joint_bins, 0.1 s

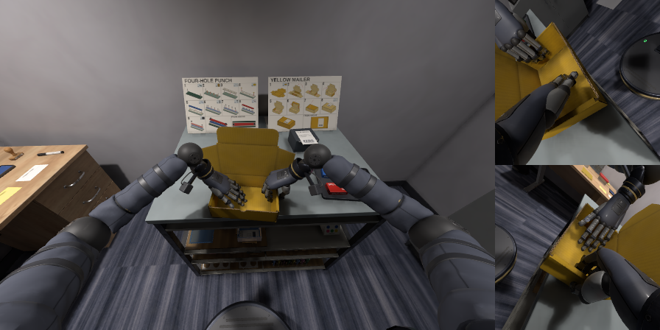R joints 49 42 -53 104 82 -74 -34, 479 -120 899, 0 -5 -100, 12 99 -5, 10, tips 16 38 122, 22 63 125, 4 64 124, -12 64 120, -28 63 109. L joints 51 30 -53 95 73 -89 -44, 494 102 876, 3 24 -97, 9 97 24, 30, tips 56 -104 74, 27 -143 97, 5 -154 101, -17 -145 97, -40 -123 85. Torso joints 694. Base. Head -2 44. Camera 130 -3 1410, 72 -2 -69, -3 -100 0

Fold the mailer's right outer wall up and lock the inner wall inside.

128 128 128 128 128 128 128 0 128 129 128 128 127 128 128 127 128 128 127 128 128 127 128 128 128 128 128 128 128 128 38 128 128 128 128 128 128 128 128 128 128 128 128 128 128 128 128 128 128 128 128 128
